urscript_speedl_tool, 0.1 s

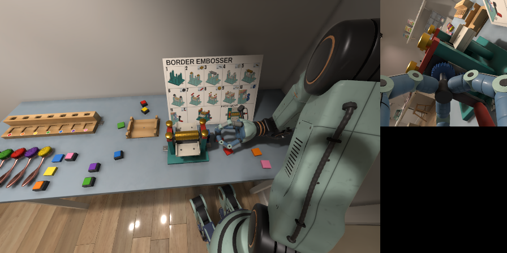R 101 411 277, -99 4 -10, 4 100 -2, 15, tips 0 -16 132, 13 7 132, -14 7 132. Base. Camera 507, 0 80 60, 100 0 0

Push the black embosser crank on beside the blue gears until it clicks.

speedl(in_tool([0.000, 0.000, 0.000, 0.00, 0.00, 0.00]), a=5)
rq_move(255)
set_thumb([0.000, 0.000, 0.000])
set_index([0.000, 0.000, 0.000])
set_middle([0.000, 0.000, 0.000])
set_base([0.000, 0.000, 0.00])
